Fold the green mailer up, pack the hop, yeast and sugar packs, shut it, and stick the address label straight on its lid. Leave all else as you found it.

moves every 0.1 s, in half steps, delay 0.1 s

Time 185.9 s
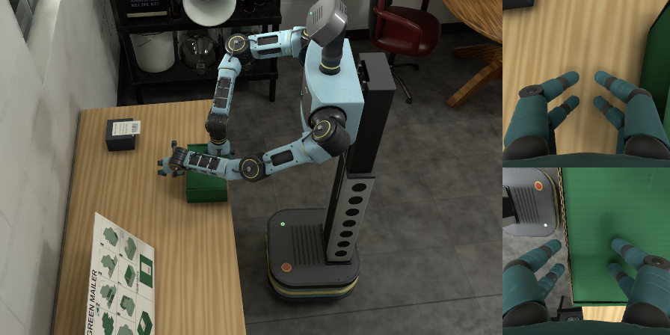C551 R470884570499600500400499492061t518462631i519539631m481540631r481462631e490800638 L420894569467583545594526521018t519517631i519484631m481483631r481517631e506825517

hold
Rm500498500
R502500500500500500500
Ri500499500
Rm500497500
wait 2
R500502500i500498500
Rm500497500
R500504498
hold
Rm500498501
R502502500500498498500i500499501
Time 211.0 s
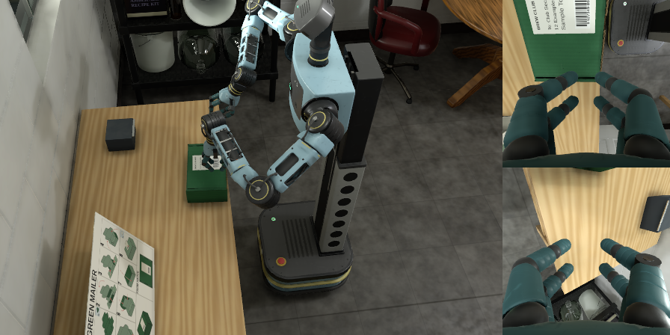C551 R465872629447584498416447494035t519474631i519525631m481525631r481474631e509795698 L470862549500600500600500506020t518518631i519482631m481482631r481518631e511820486

hold
hold
hold
hold
hold
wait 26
done
